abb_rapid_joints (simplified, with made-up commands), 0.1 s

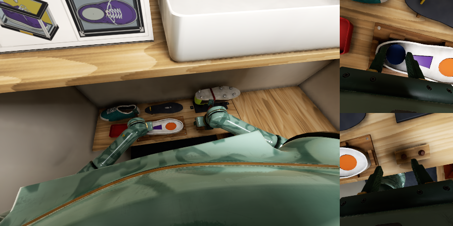R joints -6 42 -33 123 44 -94 79, 302 -251 113, 31 -3 -95, -9 -100 0, 64. L joints 12 15 -51 95 27 -89 74, 373 76 61, 39 -3 -92, -8 -100 0, 43. Torso joints 498. Base. Camera 87 -15 717, 46 -11 -88, -23 -97 0
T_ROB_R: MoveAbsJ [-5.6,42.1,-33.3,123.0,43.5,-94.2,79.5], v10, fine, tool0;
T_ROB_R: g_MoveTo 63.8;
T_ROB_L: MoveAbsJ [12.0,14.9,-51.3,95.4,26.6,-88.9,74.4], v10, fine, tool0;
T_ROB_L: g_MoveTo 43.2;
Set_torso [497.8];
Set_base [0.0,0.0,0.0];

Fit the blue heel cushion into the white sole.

T_ROB_L: MoveAbsJ [11.6,15.3,-52.1,94.8,25.1,-86.7,74.1], v40, fine, tool0;
T_ROB_L: g_MoveTo 33.7;
